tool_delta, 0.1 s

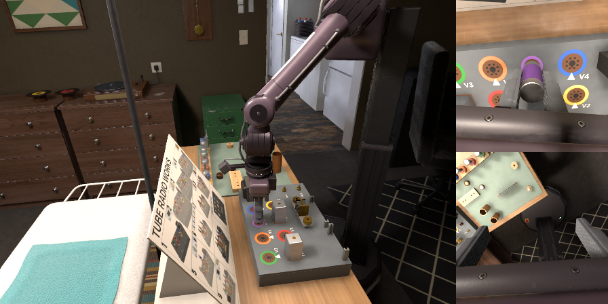R 71 21 1226, 0 100 0, 37 0 93, 110. L 61 506 616, 0 100 0, 6 0 100, 24. Base. Camera 595, -2 46 89, 100 5 0

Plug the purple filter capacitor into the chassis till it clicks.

R500500500 L500500506500500500476 B500500500
